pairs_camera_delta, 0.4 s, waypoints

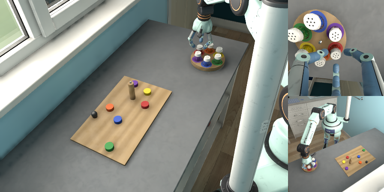R 283 -263 1297, 5 65 76, -67 -54 51, 46, tips 0 -31 146, 27 15 147, -27 16 147. Base. Camera 854, -6 -69 -72

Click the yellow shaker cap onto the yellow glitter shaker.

position x=-51 y=+24 z=-44 rotation rx=-1.0 ry=-5.7 rz=-6.5 index index_x=+0 index_y=+1 index_z=+0 middle middle_x=+0 middle_y=+0 middle_z=+0 | base forward=+0 left=+0 turn_left=+0.0
